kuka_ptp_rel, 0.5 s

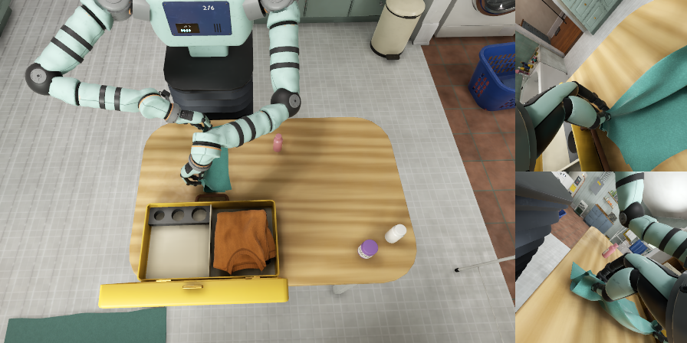R joints 63 56 -86 128 48 -26 29, 313 -10 43, 0 30 -95, 15 94 30, 0, tips 14 36 102, 18 49 105, 5 47 104. L joints 60 17 -43 79 87 -100 5, 503 -16 45, 0 26 -96, -15 95 26, 0, tips 14 -36 103, 18 -45 105, 2 -42 103. Torso joints 237. Base. Camera 960 151 981, -46 1 -89, 2 100 1

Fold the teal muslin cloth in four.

R: PTP_REL {A1 -3.18, A2 2.37, A3 -2.20, A4 -2.72, A5 -2.93, A6 9.54, A7 -6.07}
L: PTP_REL {A1 1.27, A2 -4.10, A3 -2.78, A4 -5.87, A5 -4.09, A6 1.80, A7 -0.72}
